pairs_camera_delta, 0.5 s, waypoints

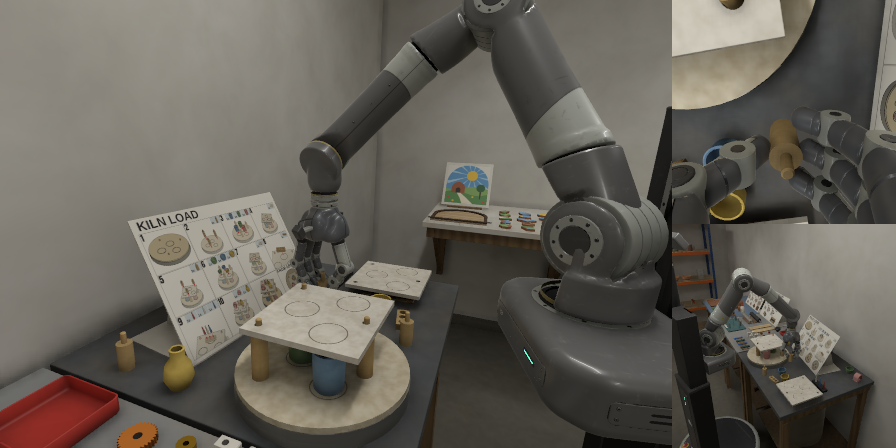R -28 131 851, -2 97 25, -82 -16 55, 22, tips 0 -23 175, 30 14 176, 0 23 179, -30 16 177. Base. Camera 441, 2 -97 -24

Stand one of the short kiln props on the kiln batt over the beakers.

position x=-18 y=-85 z=-73 rotation rx=-0.2 ry=+0.1 rz=-0.2 grip=-15 thumb thumb_x=+0 thumb_y=+6 thumb_z=-2 index index_x=+0 index_y=+0 index_z=+0 middle middle_x=+0 middle_y=-10 middle_z=-3 ring ring_x=+0 ring_y=+0 ring_z=-1 | base forward=+0 left=+0 turn_left=+0.0
